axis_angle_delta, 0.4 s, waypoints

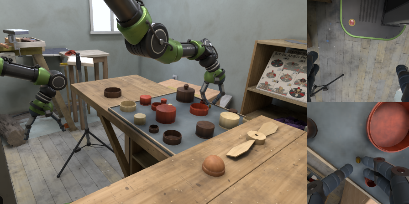R 725 -159 843, -1 0 -100, -75 66 1, 15, tips 0 -17 145, 12 16 147, -12 16 147. L 102 222 700, 0 0 -100, -100 0 0, 126, tips 0 75 145, 12 -74 147, -12 -74 147. Base. Camera -68 -714 1196, 59 72 -37, 78 -62 4

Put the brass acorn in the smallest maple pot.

right position: 0.0 0.0 -1.6; rotation: 0.30 -0.95 0.05 0.2; thumb: 0.0 0.1 0.0; index: 0.0 -0.2 0.0; middle: 0.0 -0.2 0.0
left position: -0.1 0.0 0.0; index: 0.0 0.0 0.0; middle: 0.0 0.0 0.0
base: 0.1 0.0 0.0
